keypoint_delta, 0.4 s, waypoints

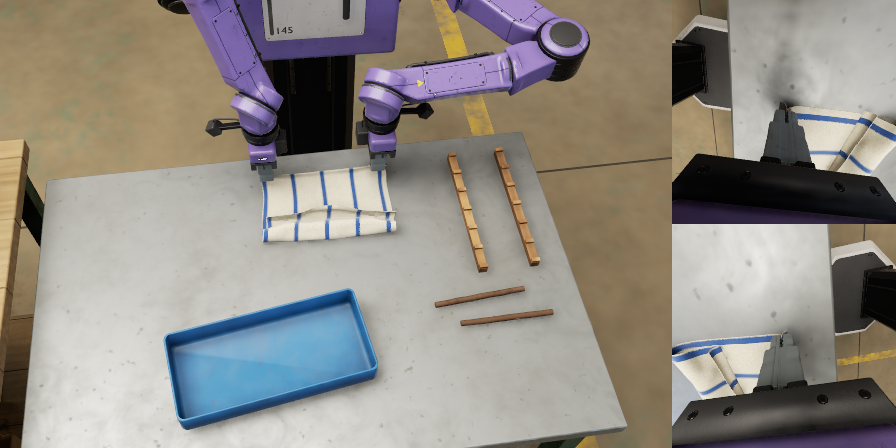R -131 1178 895, 1 100 0, -10 0 100, 2. L 93 1178 923, 0 100 0, 10 0 -100, 2. Base. Camera 1209, 1 84 55, 100 -1 0

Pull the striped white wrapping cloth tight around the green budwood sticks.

R509404413499500504500500495 L509399408500501495500501504 B500500500
